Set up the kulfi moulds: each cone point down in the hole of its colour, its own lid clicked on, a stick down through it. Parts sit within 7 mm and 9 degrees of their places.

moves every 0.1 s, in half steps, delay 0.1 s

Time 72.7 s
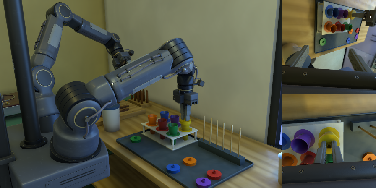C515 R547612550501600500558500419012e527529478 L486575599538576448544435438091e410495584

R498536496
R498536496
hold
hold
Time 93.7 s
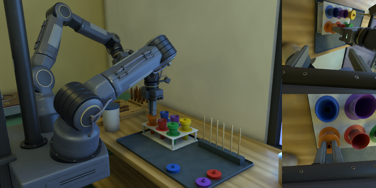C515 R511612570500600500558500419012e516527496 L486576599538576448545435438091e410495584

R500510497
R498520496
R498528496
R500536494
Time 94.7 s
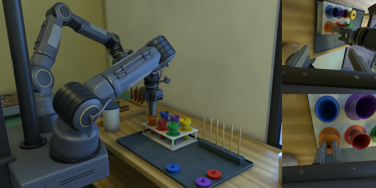C515 R511613570500600500558500419012e516528496 L486576599538576448545435438091e411496584

R498494496
R497484494
R497482494e503496494
hold
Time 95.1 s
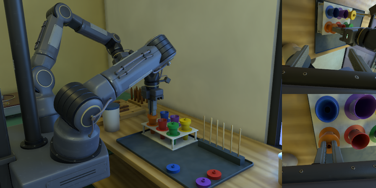C515 R511611570500600500558500419012e516527496 L486576600538576448545435438091e410496584

hold
hold
R501502499
R501508499
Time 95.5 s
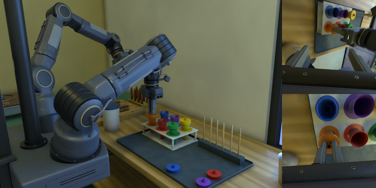C515 R511610570500600500558500419012e516527495 L486576600538576448545435438091e410495584

R501510499
R501508496500500500518
R500504497
hold
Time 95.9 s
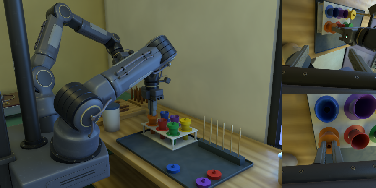C515 R512612570500600500558500419012e516528496 L486576600538576448545435438091e410495584

hold
R500496497
R500484494
R501470487
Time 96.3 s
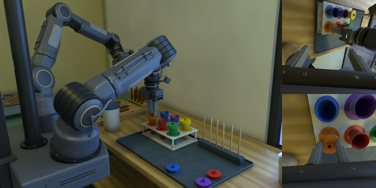C515 R512612570500600500558500419030e516528496 L486576600538576448545435438091e410495584

R507468457
R515480424
R520500402e534468419
R518516397e534478419
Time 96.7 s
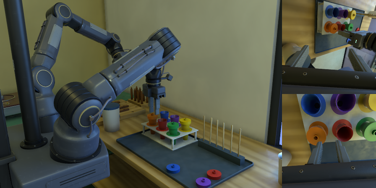C515 R514608556500600500558500419030e521520483 L486575599538576448544435438091e410495584

R518524395e528480420
R518526395500500500500e521482421
R518524395e514484423
R520524396e510484425
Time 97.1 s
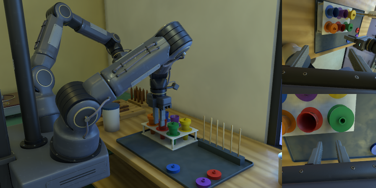C515 R518612536500600500558500419030e525516469 L486576599538576448545435438091e410495584

R520524396e505486426
R520524393e503486426
R518524395e500488426
R520524396e496490428
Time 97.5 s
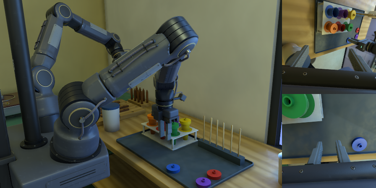C515 R522618513500600500558500419030e526512452 L486575599538576448545435438091e410495584

R520526399e492492432
R516526406e492494441
R511522432e495500458
R507516457
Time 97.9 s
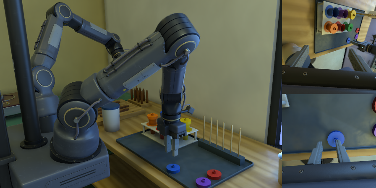C515 R526624492500600500558500419030e524510437 L486575599538576448545435438091e410495584

R503508479
hold
hold
hold
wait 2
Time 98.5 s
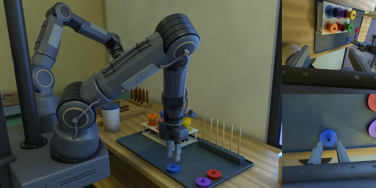C515 R527625488500600500558500419030e523510434 L486576599538576448545435438091e410495584

R497500500
hold
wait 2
R497510500
R497522500
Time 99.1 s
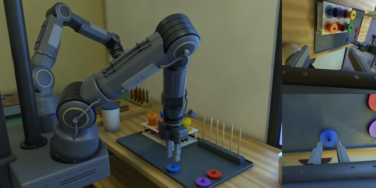C515 R527625488500600500558500419030e523510434 L486576599538576448545435438091e410495584

R499530499
R499532499
R497528500
R499520499
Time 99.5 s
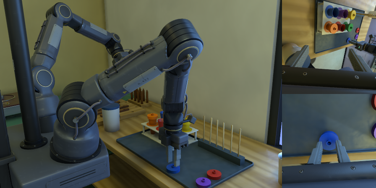C515 R527632489500600500558500419030e526514437 L486576599538576448545435438091e410495584

R499512499
hold
hold
R499502499500500500470
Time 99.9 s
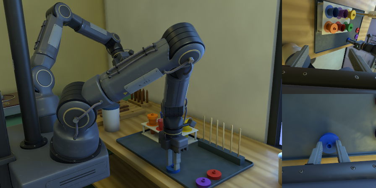C515 R526634489500600500558500419030e528516438 L486576599538576448545435438091e410495584

hold
hold
hold
hold
hold
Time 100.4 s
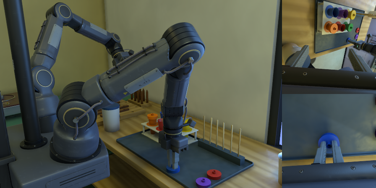C515 R526634489500600500558500419013e527516438 L486576599538576448545435438091e410495584

hold
hold
R499486499
R500466500
R499434501e474462476
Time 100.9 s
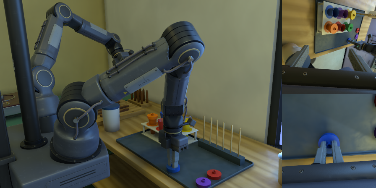C515 R527632489500600500558500419012e527515438 L486576599538576448545435438091e410495584

R497410506e462448470
R498402523501500499500e461450483
R498412544501500499500
R497434571501500499500
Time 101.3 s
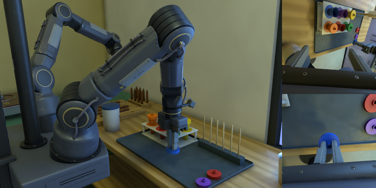C515 R527614492501600501558500419012e519505433 L486575599538576448545435438091e410495584

R497458592503500497500
R497478603504500496500
R497488606504500496500e523528575
R499492605503500494500e520532578
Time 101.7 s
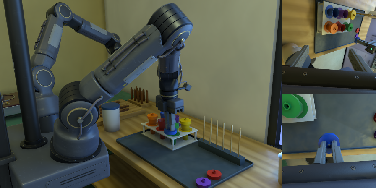C515 R526606513503600502558500419012e520504443 L486576599538576448545435438091e410495584

R497492606504500496500
R496492608505500494500
R497494606505500494500
R499494605504500496500
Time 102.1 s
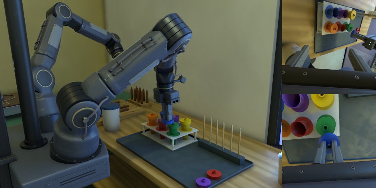C515 R526604536507600505558500419012e523510461 L486576599538576448545435438091e410495584

R499492605504500496500e494536584
R497492606505500494500e488538584
R497492603505500494500e479538584
R498492599503498494500e472540583
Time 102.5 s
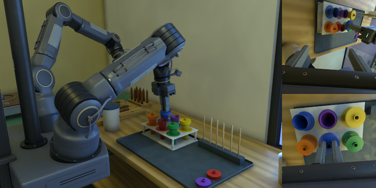C515 R526603560510599507558500419012e521517480 L486576599538576448545435438091e410495584

R498494593504500496500
R499498572504500496500
R499502543
R501502517
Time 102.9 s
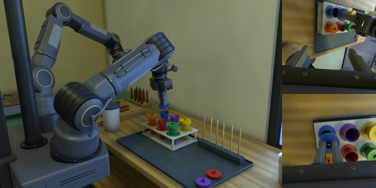C515 R526602579513599509558500419012e515525496 L486576600538576448545435438091e410495584

R500500503
hold
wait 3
R501498496
R501496493
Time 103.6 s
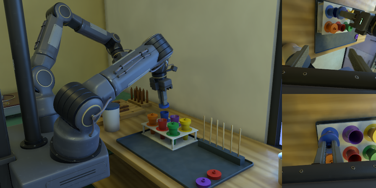C515 R526603580513599509558500419012e513527498 L486576600538576448545435438091e410495584

hold
hold
hold
R497512497
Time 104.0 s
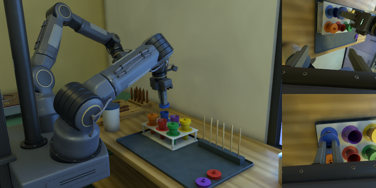C515 R526602580513599509558500419012e514526498 L486576599538576448545435438091e410495584

R496524496
R497528494
R495526493
R497520494
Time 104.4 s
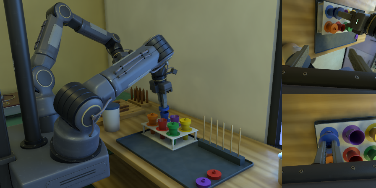C515 R526607579513599509558500419012e514528498 L486576600538576448545435438091e410495584

R501510499
R506504503
R507500504499500504500
R504504501495500509500
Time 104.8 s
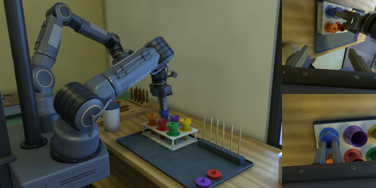C515 R526610580513599509558500419012e514529499 L486576599538576448545435438091e410495584

R501508499491500513500
R500510497489500515500
R500508497491500513500
R498504496495500509500
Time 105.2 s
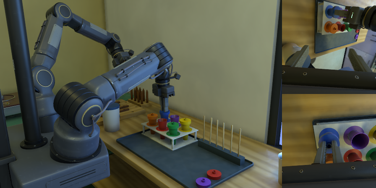C515 R527612580504600503558500419012e514535502 L486576600538576448545435438091e410495584

R498502496
R500502497500500500500
hold
hold
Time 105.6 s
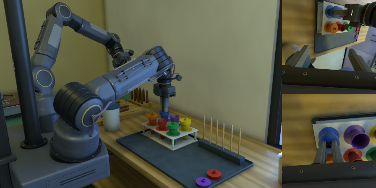C515 R527612580500600500558500419012e513537504 L486576599538576448545435438091e410495584

R500510497
R500520497
R498528496
R498536496
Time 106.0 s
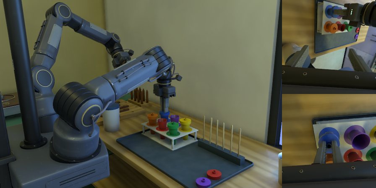C515 R527613580500600500558500419012e513538504 L485575599538576448544435438091e410495584

R500536497
hold
hold
hold
R498522496
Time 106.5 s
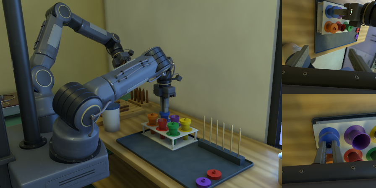C515 R527613580500600500558500419012e512538505 L486576599538576448544435438091e411496584

R498508496
R498496496e505502494
R498484496
R498482496
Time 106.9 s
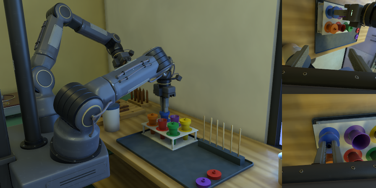C515 R526612580500600500558500419012e513538504 L486576600538576448545435438091e410496584

hold
hold
hold
R500504497
R500508497
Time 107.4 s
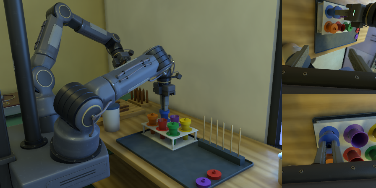C515 R526610580500600500558500419012e513537504 L486576600538576448545435438091e410495584

R500510497
R500508497500500500518
R500504497
hold
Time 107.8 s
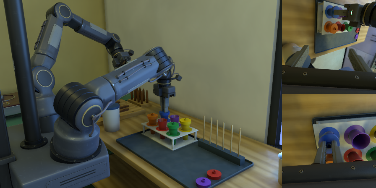C515 R526613580500600500558500419012e513538504 L486576600538576448545435438091e410495584

hold
hold
hold
R498498496
R500484494
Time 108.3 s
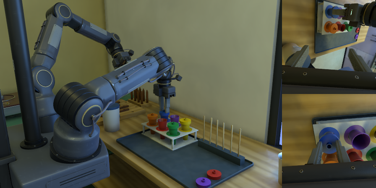C515 R526613580500600500558500419030e513538504 L486576599538576448545435438091e410495584

R504468487
R513460460
R523464428
R532480407
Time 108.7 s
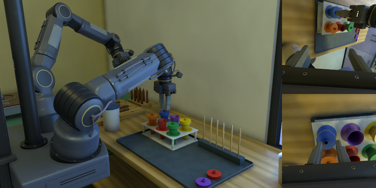C515 R528607577500600500558500419030e515533500 L486576600538576448545435438091e410495584

R534494398e546468412
R533502397e542476411
R535504394
R535504397
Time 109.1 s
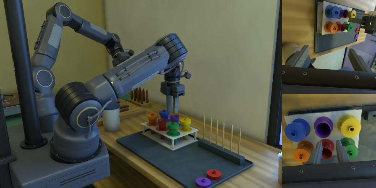C515 R535605556500600500558500419030e524524480 L486576599538576448545435438091e410495584

R534504398
R534504395e513482415
R535504394e509484413
R534504398e502486421
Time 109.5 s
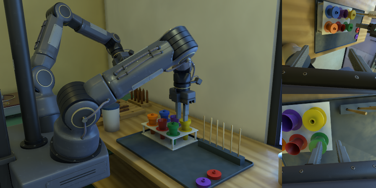C515 R543606533500600500558500419030e528519461 L486576599538576448545435438091e410495584

R535504397e498486422
R534504398e494486424
R534502398e490488428
R533504397e487490431
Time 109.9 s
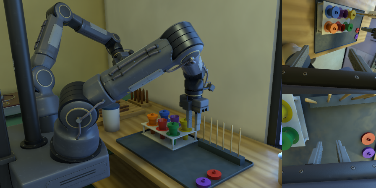C515 R550608510500600501558500419030e527515443 L486575599538576448545435438091e410495584

R534506395e485492434
R533514400e486498441
R532528407e491508448
R524552427e504524463
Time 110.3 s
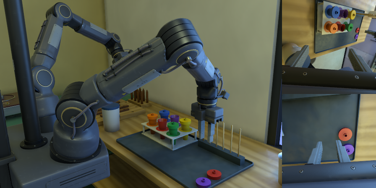C515 R558610488500600500558500419030e524513428 L486576599538576448545435438091e410495584

R516572447
R509566470
R501544490
R499520499
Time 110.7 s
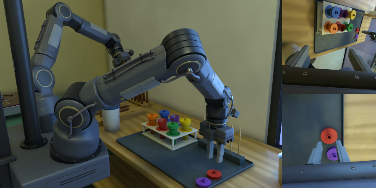C515 R562623476500600500558501419030e526519422 L486576599538576448545435438091e410495584

hold
hold
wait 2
R497500500
R496500502
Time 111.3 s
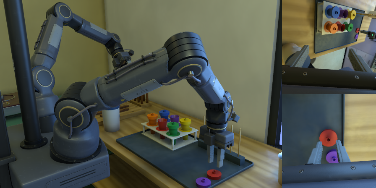C515 R562625476500600500558500419030e527520423 L486576599538576448545435438091e410495584

hold
hold
hold
R499508499
R497522500
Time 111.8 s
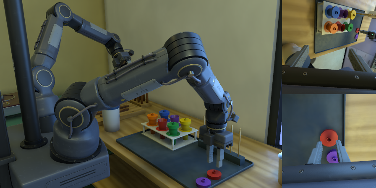C515 R562626476500600500558500419030e527520423 L486576599538576448545435438091e410495584

R499530501
R499530501
R499528499
R499522499
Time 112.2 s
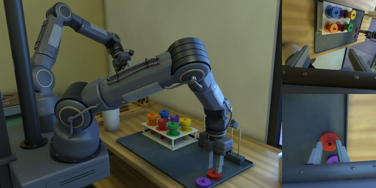C515 R561632476500600500558500419030e529524424 L486576599538576448545435438091e410495584

hold
hold
R497500500500500500470
hold
hold
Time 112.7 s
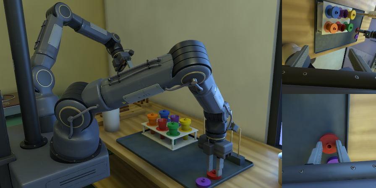C515 R562634476500600500558500419030e530525425 L486576599538576448545435438091e410495584

R499500499
hold
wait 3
R499486499e497498492
R499468499
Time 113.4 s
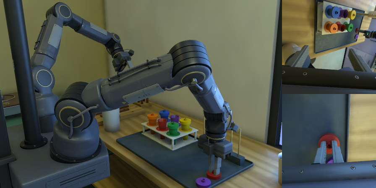C515 R562634476500600500558500419012e530525425 L486576599538576448545435438091e410495584

R497438503
R493416510
R483412528501500499500
R474420546503500497500e479458514
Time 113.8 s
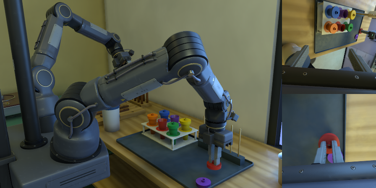C515 R561622477500600500558500419012e526518423 L486576599538576448545435438091e410495584

R465440568e491472527
R457464580503500497500e500484541
R453478587503500494500e506492549
R453484590504500496500
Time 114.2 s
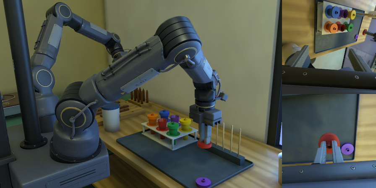C515 R554610491502600502558500419012e523511429 L486576599538576448545435438091e410495584

R451488591504500496500
R453490590504500496500
R451488588504500496500
R453488587504500496500e505508565
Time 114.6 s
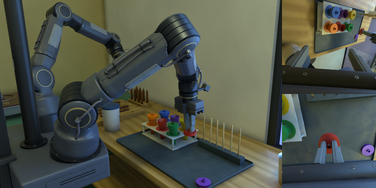C515 R544607511506600504558500419012e524510442 L486576599538576448545435438091e410495584

R451488591504500496500e504512569
R454488588504500496500e499510572
R451488588504500496500e493508572
R451488588504500496500e490510575
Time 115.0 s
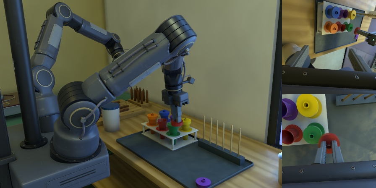C515 R534604531509599506558500419012e525511457 L486576599538576448545435438091e410495584

R455490584504500496500e487512573
R457490580e484514570
R468496558503500497500e487512553
R480500533e491510533
